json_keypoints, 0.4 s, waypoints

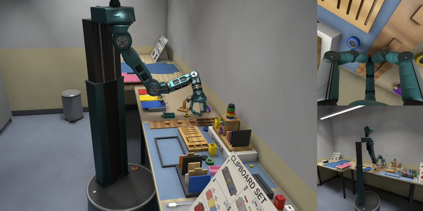R 444 291 876, 18 -2 -98, -77 62 -15, 8, tips 0 -13 136, 10 6 137, -10 6 136. Base. Camera 1250 -931 1569, -63 67 -40, 72 69 1
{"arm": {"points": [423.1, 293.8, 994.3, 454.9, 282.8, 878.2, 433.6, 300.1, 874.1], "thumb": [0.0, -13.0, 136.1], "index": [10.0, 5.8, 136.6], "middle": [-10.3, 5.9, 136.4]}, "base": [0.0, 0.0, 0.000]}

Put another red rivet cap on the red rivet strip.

{"arm": {"points": [423.0, 294.5, 994.0, 451.8, 285.8, 877.4, 436.5, 298.3, 874.4], "thumb": [0.0, -8.0, 132.1], "index": [5.0, 0.8, 131.6], "middle": [-6.3, 1.0, 132.4]}, "base": [-109.9, 7.5, -0.140]}
